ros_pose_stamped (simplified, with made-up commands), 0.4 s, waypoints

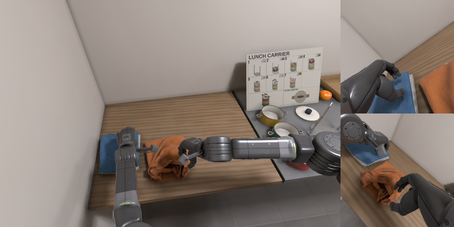R 605 115 107, 3 14 -99, 100 6 4, 35, tips 15 21 125, 24 72 125, 6 72 126, -10 40 66, -22 39 60. L 819 286 65, 45 -6 -89, -88 12 -46, 35, tips 15 -22 125, 24 -72 125, 6 -72 125, -10 -40 66, -22 -39 60. Base. Camera 226 296 764, 68 -23 -69, -35 -93 -4
right_pose: {position: {x: 0.6054, y: 0.1146, z: 0.1069}, orientation: {x: -0.683, y: -0.727, z: -0.061, w: 0.038}}
right_gripper: {position: 0.0354}
right_thumb: {thumb_x: 0.0151, thumb_y: 0.0215, thumb_z: 0.1246}
right_index: {index_x: 0.0240, index_y: 0.0717, index_z: 0.1254}
right_middle: {middle_x: 0.0064, middle_y: 0.0721, middle_z: 0.1256}
right_ring: {ring_x: -0.0102, ring_y: 0.0403, ring_z: 0.0660}
right_little: {little_x: -0.0217, little_y: 0.0387, little_z: 0.0597}
left_pose: {position: {x: 0.8190, y: 0.2858, z: 0.0651}, orientation: {x: -0.638, y: 0.734, z: -0.177, w: 0.154}}
left_gripper: {position: 0.0352}
left_thumb: {thumb_x: 0.0149, thumb_y: -0.0220, thumb_z: 0.1247}
left_index: {index_x: 0.0237, index_y: -0.0721, index_z: 0.1255}
left_middle: {middle_x: 0.0065, middle_y: -0.0722, middle_z: 0.1255}
left_ring: {ring_x: -0.0102, ring_y: -0.0401, ring_z: 0.0661}
left_little: {little_x: -0.0217, little_y: -0.0387, little_z: 0.0600}
base: {forward: 0.0000, left: 0.0000, turn_left: 0.000}

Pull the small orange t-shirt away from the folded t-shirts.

right_pose: {position: {x: 0.6055, y: 0.1146, z: 0.1069}, orientation: {x: -0.683, y: -0.727, z: -0.061, w: 0.038}}
right_gripper: {position: 0.0355}
right_thumb: {thumb_x: 0.0153, thumb_y: 0.0216, thumb_z: 0.1246}
right_index: {index_x: 0.0239, index_y: 0.0724, index_z: 0.1261}
right_middle: {middle_x: 0.0067, middle_y: 0.0723, middle_z: 0.1253}
right_ring: {ring_x: -0.0103, ring_y: 0.0408, ring_z: 0.0659}
right_little: {little_x: -0.0214, little_y: 0.0387, little_z: 0.0597}
left_pose: {position: {x: 0.8126, y: 0.2789, z: 0.0641}, orientation: {x: -0.638, y: 0.734, z: -0.178, w: 0.154}}
left_gripper: {position: 0.0389}
left_thumb: {thumb_x: 0.0152, thumb_y: -0.0183, thumb_z: 0.1252}
left_index: {index_x: 0.0238, index_y: -0.0714, index_z: 0.1255}
left_middle: {middle_x: 0.0065, middle_y: -0.0716, middle_z: 0.1259}
left_ring: {ring_x: -0.0104, ring_y: -0.0403, ring_z: 0.0656}
left_little: {little_x: -0.0214, little_y: -0.0386, little_z: 0.0600}
